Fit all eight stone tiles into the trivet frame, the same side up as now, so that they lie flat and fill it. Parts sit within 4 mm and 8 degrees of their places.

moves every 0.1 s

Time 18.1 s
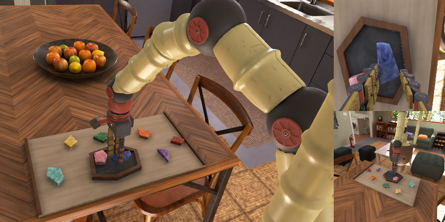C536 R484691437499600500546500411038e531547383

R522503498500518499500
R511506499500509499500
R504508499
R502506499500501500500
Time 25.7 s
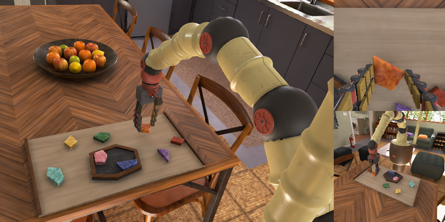C536 R504691486500600500583500556054e543563407

R493500481500454500500
R493500480500452500500
R494500480500452500500
R493500480500452500500
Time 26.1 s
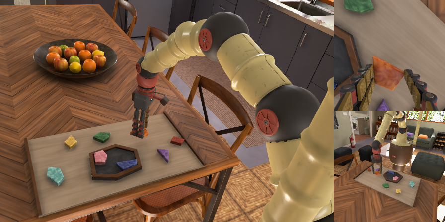C536 R501692477500600499527500596054e541560403

R493499481500451500500
R494500480500451500500
R493500480500451500500
R493500479500452500500
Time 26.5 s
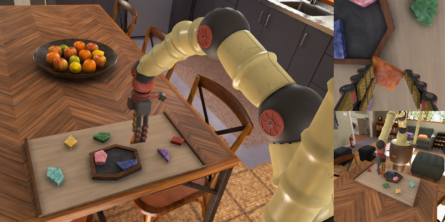C536 R497692469500600500456500590054e539556399

R493499480500452500500
R493500480499451500500
R493500480499451500500
R494500480500452500500
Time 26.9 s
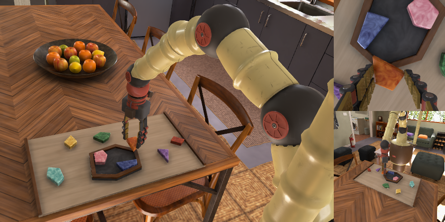C536 R494691461501600499408501538054e537554395

R494500482500456501500
R495500484500461500500
R496501488500471500500
R498504491500480500500
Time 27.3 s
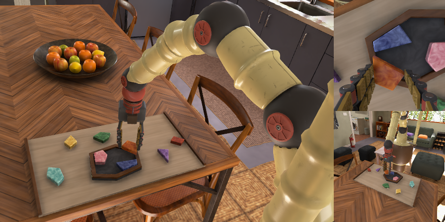C536 R491691455500600500401500483054e536552392

R500506495500489500500
R501508498
hold
R501502499500500501500
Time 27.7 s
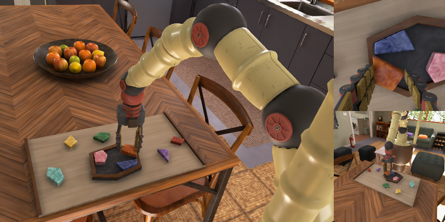C536 R491694453501600499404500473054e535553392

hold
R502500499500500500500
hold
hold
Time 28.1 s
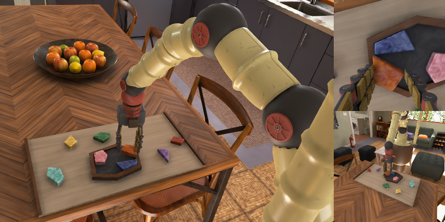C536 R491694453500600499404500473054e535553392

R501501500
R501503501
R501504501
R501505500
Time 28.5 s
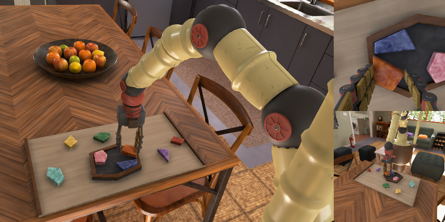C536 R491695454500600499404500473054e535554392

R501505499
R501505499
R501505499
R501506499
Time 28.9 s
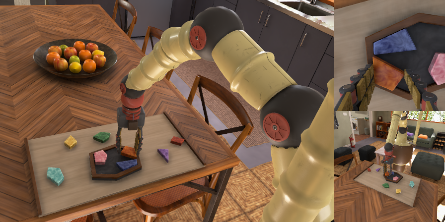C536 R491698454500600499404500473054e534555393

R501506500
R501506500500500500510
R502505499500501500506
hold
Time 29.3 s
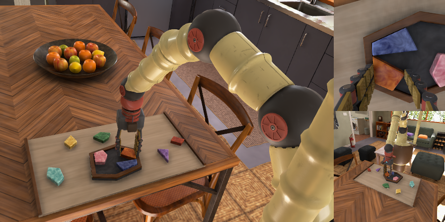C536 R490700454500600499404500473054e534556394

R502501499500500500500
hold
hold
hold
hold
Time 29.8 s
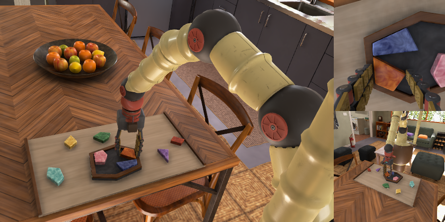C536 R491700454500600499404500473060e534557394

R501495499
R500490499
R496485496500499500500
R489485492500498500500
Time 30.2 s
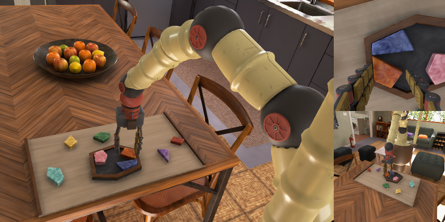C536 R489695453500600499404500472060e534554392

R477489487500497500500
R467496481500495500500
R457500475500493500500
R450500471500492500500
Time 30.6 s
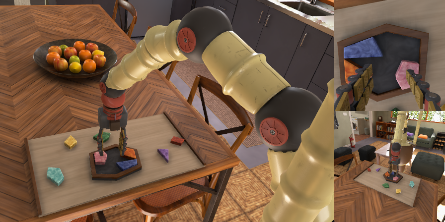C536 R473693445501600500406501465060e528554388

R447500469500492500500
R447500469500492501500
R446500470500492501500
R448500470500492501500
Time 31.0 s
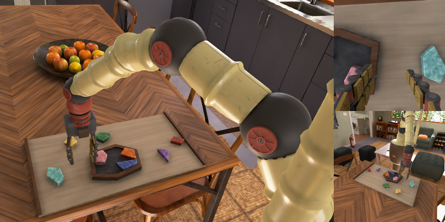C536 R450693432502600500411501454060e515559381

R452500472500493501500
R458500475499494501500
R469501482499495501500
R480501488500496501500
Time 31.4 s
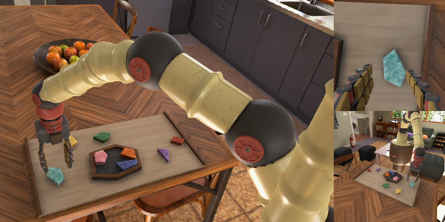C536 R433693423502600500416501446060e506565375

R491504494
R498505497
R501505499
hold
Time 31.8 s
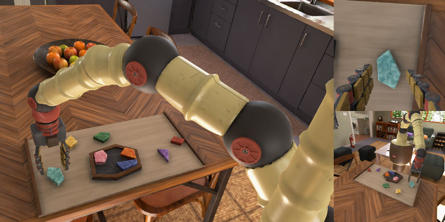C536 R432695422501600500416501446060e504567375

hold
hold
R501503500
R501507500500500501493
R502513500
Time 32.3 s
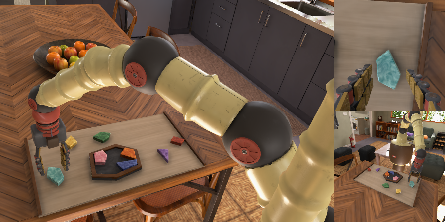C536 R431697422501600500416500446060e504567375

R502516500
R501514499
R501509499
R501504499
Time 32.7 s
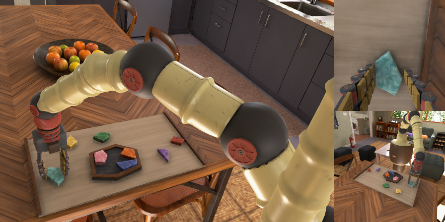C536 R432702422500600500416500446053e503571376

R502502499
R501500499
R501500499500500500489
hold
hold
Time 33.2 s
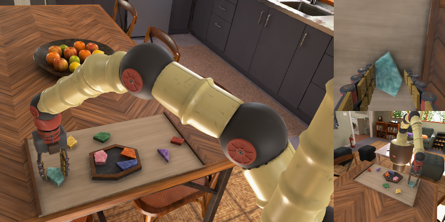C536 R432703422500600500416500446053e503571376

Re495502504
hold
hold
hold
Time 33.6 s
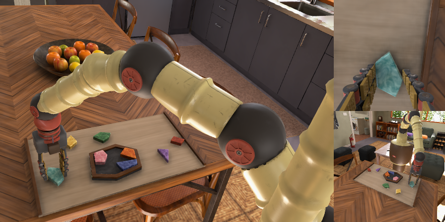C536 R432703422500600500416500446047e502571376

hold
R501500499500500500493
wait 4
R501500499500500500504
hold
hold
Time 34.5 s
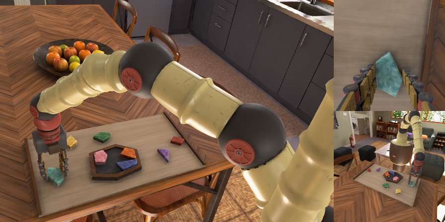C536 R432703422501600500416500446047e502571376

R502496500
R502490500
R503481501500501500500
R505475502500505500500
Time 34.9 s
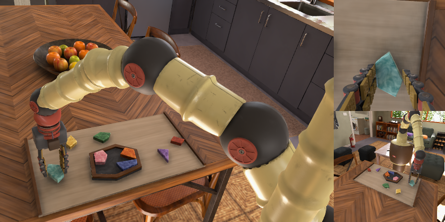C536 R432697422500600500415500447047e503568376

R512477507500513500500
R518483512500521500500
R527492519500531500500
R533497524500539500500
